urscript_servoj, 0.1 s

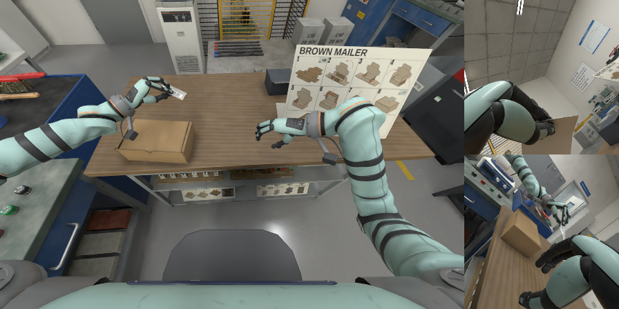R joints 29 31 -5 129 103 -98 13, 403 -97 998, 13 35 -93, 32 87 37, 39, tips 13 14 104, 17 64 105, 4 65 105. L joints 42 76 -45 108 42 23 24, 546 196 1057, 57 -67 -48, -32 36 -88, 0, tips 12 -34 104, 16 -42 105, 3 -44 105. Torso joints 243. Base. Head 0 50. Camera 132 4 1354, 54 0 -84, 0 -100 0
servoj([0.4976, 0.5436, -0.0856, 2.2578, 1.7939, -1.7061, 0.2218]) # right
rq_move(133) # right
set_thumb([0.013, 0.014, 0.104]) # right
set_index([0.017, 0.064, 0.105]) # right
set_middle([0.004, 0.065, 0.105]) # right
servoj([0.7313, 1.3275, -0.7925, 1.8842, 0.7335, 0.3984, 0.4200]) # left
rq_move(255) # left
set_thumb([0.012, -0.034, 0.104]) # left
set_index([0.016, -0.042, 0.105]) # left
set_middle([0.003, -0.044, 0.105]) # left
set_torso([0.243])
set_base([0.000, 0.000, 0.0000])
set_head([0.0001, 0.8788])

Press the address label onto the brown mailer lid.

servoj([0.4922, 0.5459, -0.0780, 2.2552, 1.8015, -1.7050, 0.2137]) # right
rq_move(135) # right
set_index([0.017, 0.065, 0.105]) # right
servoj([0.7340, 1.3217, -0.7904, 1.8872, 0.7385, 0.3856, 0.4180]) # left
rq_move(254) # left
set_thumb([0.015, -0.046, 0.099]) # left
set_index([0.017, -0.033, 0.102]) # left
set_middle([0.003, -0.042, 0.104]) # left
set_base([-0.012, 0.044, -0.0014])
set_head([-0.0014, 0.8785])
